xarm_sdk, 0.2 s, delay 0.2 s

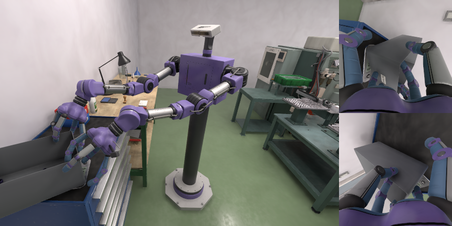R 976 -205 134, 68 3 -73, -46 80 -39, 95, tips 0 -3 175, 108 0 179, 1 111 178, -15 6 178. L 994 18 134, 82 -23 -53, 54 61 57, 136, tips 0 52 184, 92 0 179, 0 -104 179, -30 0 181. Camera 1136 573 610, -70 -55 -46, -64 77 5
right.set_servo_cartesian([976.1, -205.3, 133.8, -152.0, 33.8, -133.7])
right.set_gripper_position(412)
right.move_thumb(0.0, -2.8, 175.4)
right.move_index(107.6, 0.1, 178.9)
right.move_middle(0.9, 111.4, 177.6)
right.move_ring(-15.5, 5.6, 178.5)
left.set_servo_cartesian([993.9, 18.5, 134.1, 132.8, 38.7, 104.4])
left.set_gripper_position(593)
left.move_thumb(0.0, 52.4, 184.2)
left.move_index(91.7, 0.0, 178.7)
left.move_middle(0.5, -103.6, 178.8)
left.move_ring(-30.0, -0.2, 180.6)

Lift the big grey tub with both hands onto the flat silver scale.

right.set_servo_cartesian([976.4, -205.5, 133.8, -151.8, 33.8, -133.8])
right.set_gripper_position(404)
right.move_thumb(0.0, -12.7, 180.3)
right.move_index(107.6, 0.0, 178.8)
right.move_middle(0.9, 106.0, 179.6)
right.move_ring(-11.4, -2.2, 176.7)
left.set_servo_cartesian([993.9, 18.5, 134.1, 132.8, 38.7, 104.3])
left.set_gripper_position(725)
left.move_thumb(0.0, 84.0, 181.9)
left.move_index(91.4, 0.0, 178.6)
left.move_middle(-0.1, -103.8, 178.7)
left.move_ring(-49.8, -0.2, 184.1)
